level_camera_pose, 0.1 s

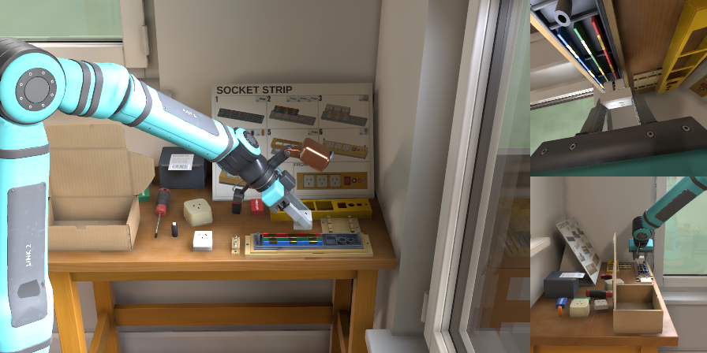R 90 842 1395, 68 73 0, 1 0 100, 44. Base. Camera 918, 0 47 88, 100 0 0
R523710599568573500501500600044 B500500500

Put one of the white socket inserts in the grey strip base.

R529713595568573501499500600034
